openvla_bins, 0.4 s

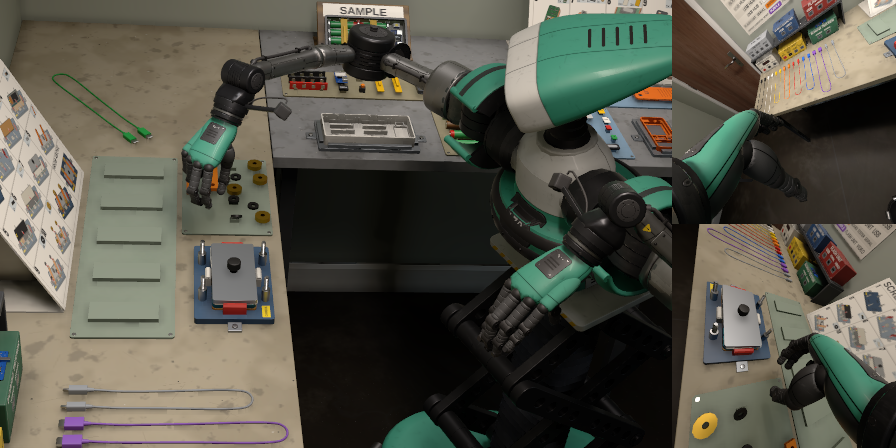R -225 -54 2043, -9 81 58, -51 46 -72, 35, tips 15 21 125, 24 71 125, 6 72 125, -10 40 66, -21 40 59. L 257 143 1553, -10 80 59, 88 -20 43, 96, tips 15 12 123, 21 -106 124, 4 -106 125, -13 -107 122, -28 -104 102. Base. Camera 1247, 10 -81 -58

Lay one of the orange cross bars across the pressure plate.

115 106 156 122 173 162 93 128 128 128 128 128 128 128 128 128 128 128 128 128 128 128 128 128 128 128 128 128 255 128 128 128 128 128 128 128 128 128 128 128 128 128 128 128 128 128 128
